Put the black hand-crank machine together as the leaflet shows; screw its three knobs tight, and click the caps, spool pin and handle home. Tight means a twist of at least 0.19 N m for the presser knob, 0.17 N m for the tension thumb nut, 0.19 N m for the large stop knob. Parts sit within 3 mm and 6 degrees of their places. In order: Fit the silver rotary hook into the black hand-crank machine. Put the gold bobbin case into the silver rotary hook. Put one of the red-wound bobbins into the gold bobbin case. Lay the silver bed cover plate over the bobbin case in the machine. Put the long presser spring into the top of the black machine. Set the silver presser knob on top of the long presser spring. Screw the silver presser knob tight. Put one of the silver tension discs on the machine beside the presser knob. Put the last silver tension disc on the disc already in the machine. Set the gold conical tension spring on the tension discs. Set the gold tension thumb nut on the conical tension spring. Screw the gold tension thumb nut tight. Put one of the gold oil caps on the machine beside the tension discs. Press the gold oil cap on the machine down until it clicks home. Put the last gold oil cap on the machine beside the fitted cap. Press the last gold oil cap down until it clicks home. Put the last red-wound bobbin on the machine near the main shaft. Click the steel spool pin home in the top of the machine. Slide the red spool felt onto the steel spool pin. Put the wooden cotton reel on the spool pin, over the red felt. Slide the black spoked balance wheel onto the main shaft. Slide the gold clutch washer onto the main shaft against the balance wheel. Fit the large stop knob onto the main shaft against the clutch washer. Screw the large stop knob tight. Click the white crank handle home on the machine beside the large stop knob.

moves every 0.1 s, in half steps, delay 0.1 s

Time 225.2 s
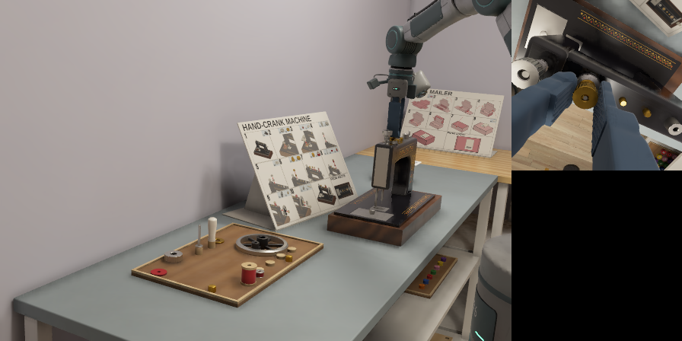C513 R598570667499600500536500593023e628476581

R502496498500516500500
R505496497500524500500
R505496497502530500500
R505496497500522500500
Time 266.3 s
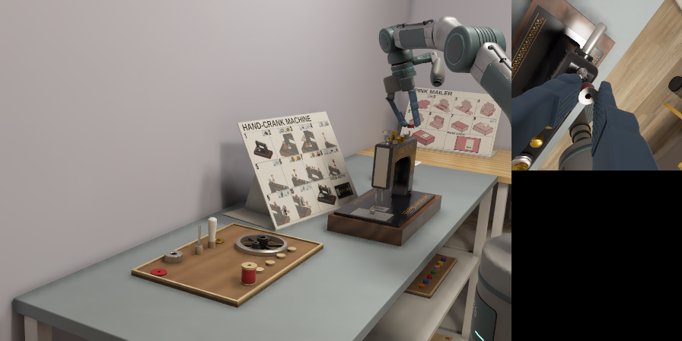C513 R620566696530595494594470483018e625507608

hold
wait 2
R501496494
R501498492
hold
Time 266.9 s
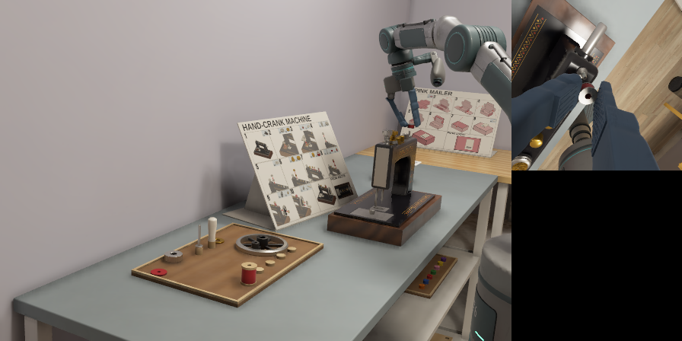C513 R620566696530595494594470483018e625506607

hold
R503496496
hold
R502496498
R504498503
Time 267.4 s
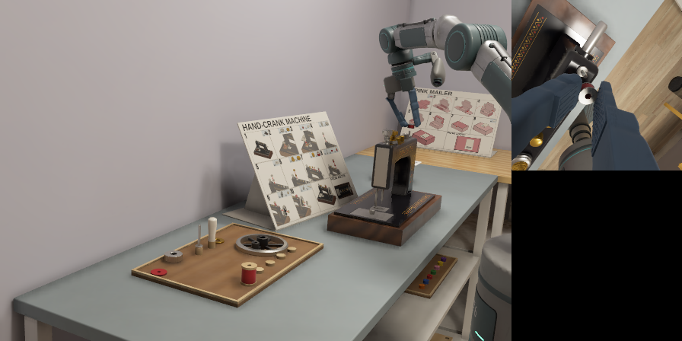C513 R620566696530595494594470483018e625506607

R503498505
R503498507
R503498507
R503500505
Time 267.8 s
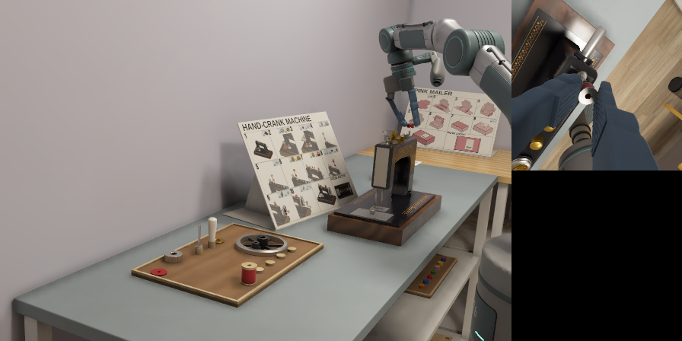C513 R620566698530595494594470483018e625510609

R504504503
R502504500
R502506498
R503508496
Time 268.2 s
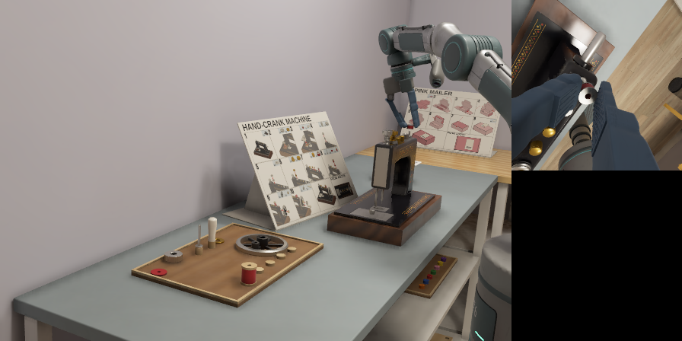C513 R620567699530595494594470483018e625512611

R503510496
R503510496
R503510496
R503510496
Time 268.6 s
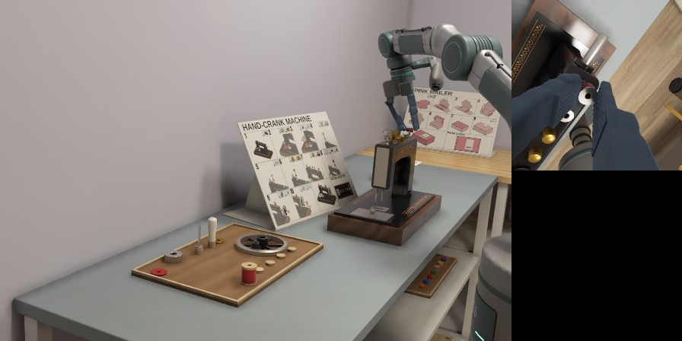C513 R620570699530595494594470483018e625512610

R503510496
R503510496
R503506496
hold
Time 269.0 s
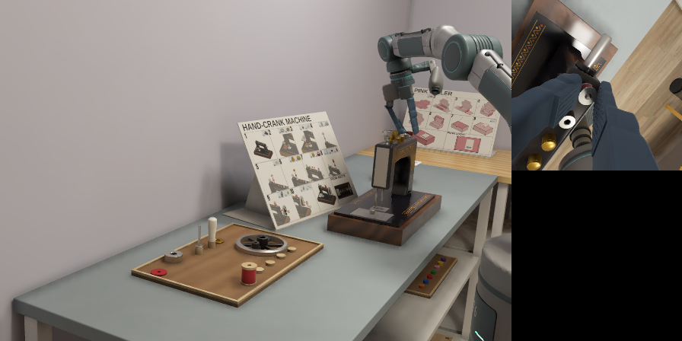C513 R620572699530595494594470482018e625512610

hold
R503500496500502500510
hold
hold
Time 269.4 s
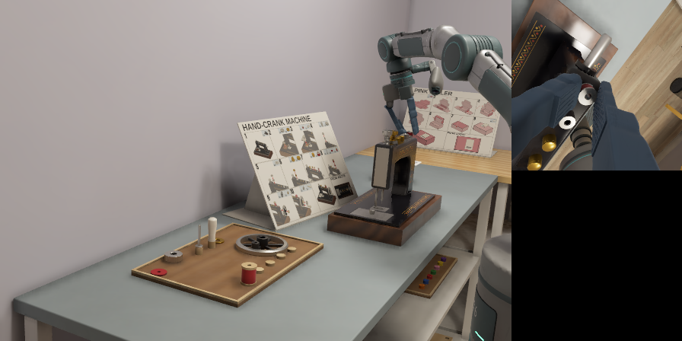C513 R620572699530595494593470482028e625512611

hold
hold
R503494494
R505484495
R505472495
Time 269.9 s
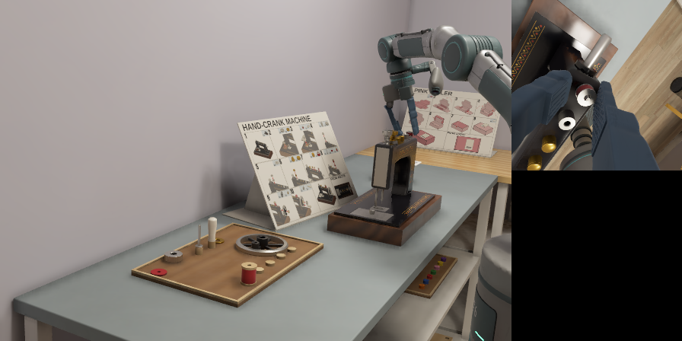C513 R620572699530595494593470482028e625512610

R501458494500498500487
R493448491
R483446483500498502500
R470452471502496502500
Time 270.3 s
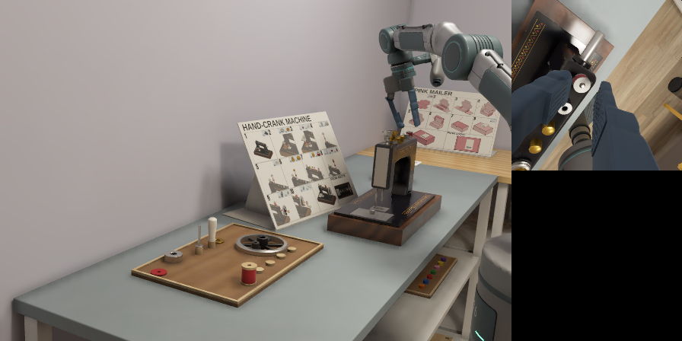C513 R619563698530595494594470483015e624511610

R458460461502494502500
R444468448502492502500
R429480439499490504500
R415486429499488504500
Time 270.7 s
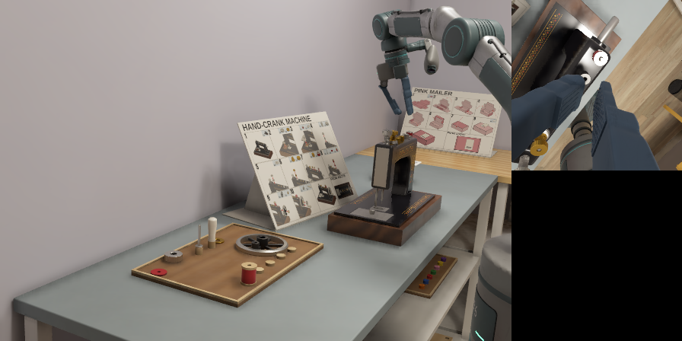C513 R611557691529596496595471486015e622501603

R403494423501486506500
R398500418501482506500
R400504418499480506500
R400510418499480508500
